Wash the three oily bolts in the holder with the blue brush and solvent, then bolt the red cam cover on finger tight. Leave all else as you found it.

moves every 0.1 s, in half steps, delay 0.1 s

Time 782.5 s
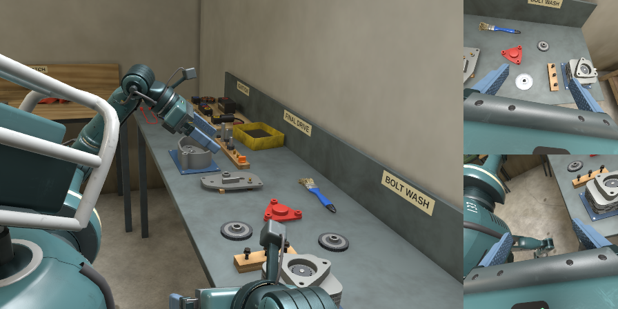C521 R498596365466554577594513532110e521629279 L494582477578563507510499400110e405605488

hold
R500496500 L500496500
R500488500e500488500 L500488500e500488500
R500478500e500478500 L500478500e500478500
R500468500e498466499 L500466500e500468500
R500458500e500458500 L500458500e500458500
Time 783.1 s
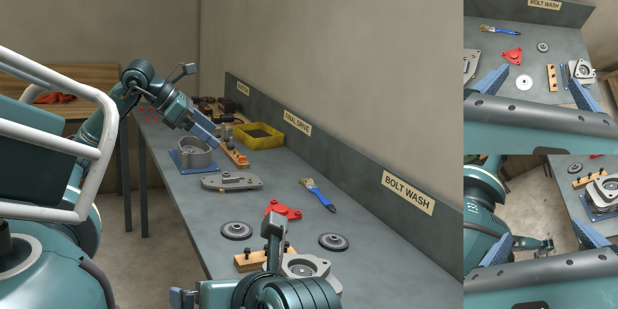C521 R498593365466554577594513532110e521626280 L494578477578562507510499400110e405602488

R500446500e503448502 L500446500e498446499
R500450500e503450502 L500450500e498448499
R500456500e502456501 L500456500e500454500
R500458500e500460500 L500460500e500460500
R500456500e500458500 L500456500e500458500
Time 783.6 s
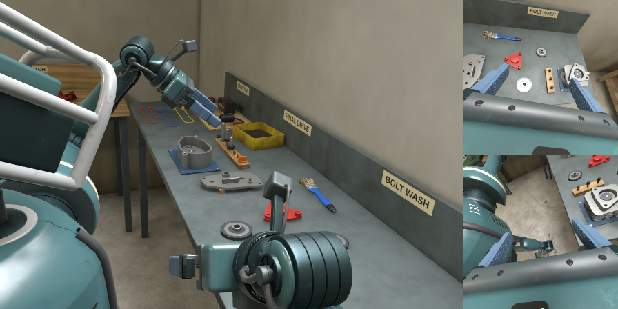C521 R498582365466554577594513532110e522614280 L494567477578563507510499400110e405590488

R500456500e500456500 L500456500e500456500
R500460500e500458500 L500458500e500458500
R500462500e500462500 L500462500e500462500
R500462500e500464500 L500462500e500464500
R500462500e498464499 L500464500e500464500
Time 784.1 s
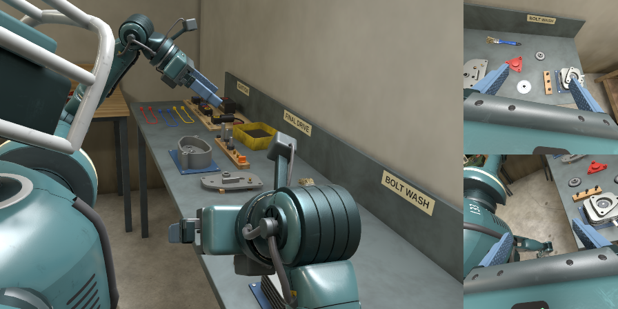C521 R498570365466554577594513532110e522603280 L494555477578563507510499400110e405578488

R500458500e500458500 L500458500e500458500
R500460500e500460500 L500460500e500460500
R500462500e500460500 L500460500e500462500
R500462500e498462499 L500462500e500462500
R500458500e498458499 L500458500e500460500
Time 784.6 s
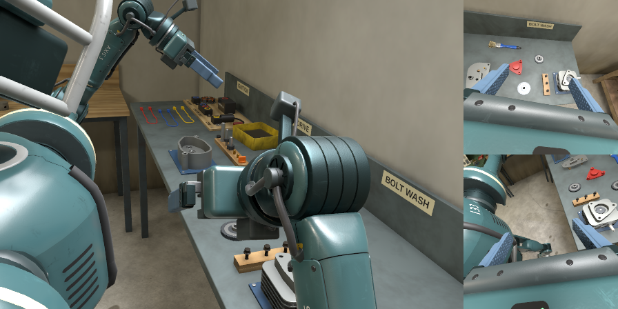C521 R498559365466554577594513532110e522593280 L494544477578562507510499400110e405568488

R500452500e500454500 L500454500e500454500
R500456500e500456500 L500456500e500456500
R500464500e497462498 L500464500e500464500
R500476500e494472494 L500474500e503476499
R500486500 L500486500
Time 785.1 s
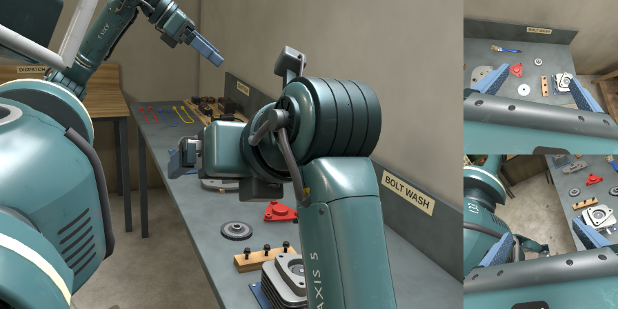C521 R498548365466554577594513532110e522582280 L494534477578563507510499400110e405557488

R500496500
hold
hold
hold
hold
B500502497
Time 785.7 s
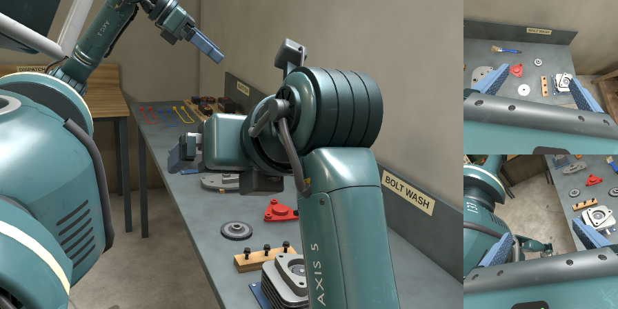C521 R498547365466554577594513532110e521580279 L494533477578563507510499400110e405556488

B500506491
B500511483
B500516476
B500520470
B500524465
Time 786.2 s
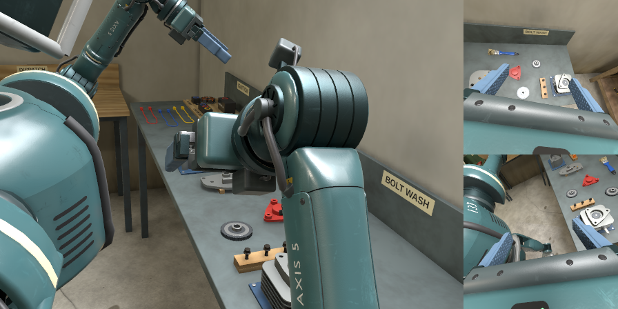C521 R497547365471554579595513526110e517580279 L500532478578563503504499400110e410556492

B501528459
B501531454
B501533450
B501535447
B501537445
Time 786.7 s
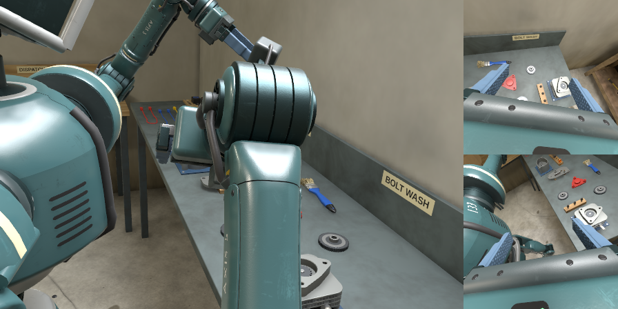C521 R495547369484554582599513511110e501580280 L516533480577563490488499401110e429556508

B501538443
B502539441
B502539441
B502539442
B501538444
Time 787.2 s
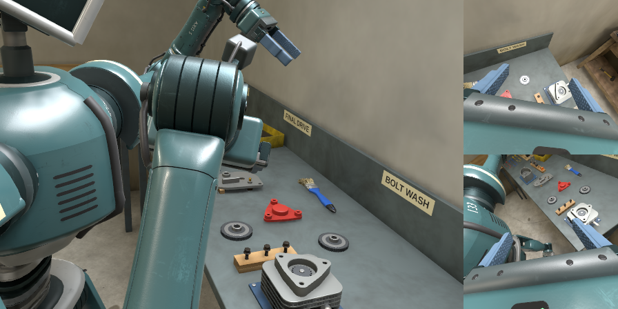C521 R493547374501554584599513490110e481580286 L537532478574563474468499405110e457556523

B501536446
B501533449
B501531453
B501528457
B500525463
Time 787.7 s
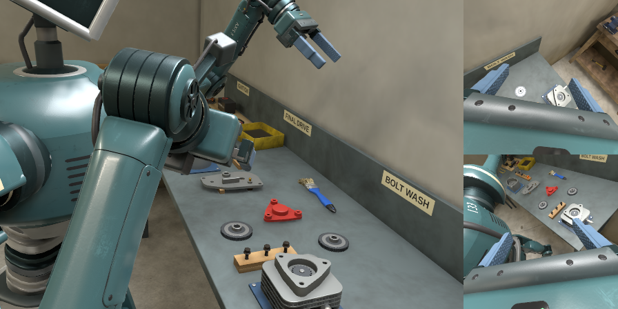C521 R493547378517554582595513471110e464580294 L555532472567563461450499413110e486556532

B500521469
B500516476
B500512482
B500508488
hold
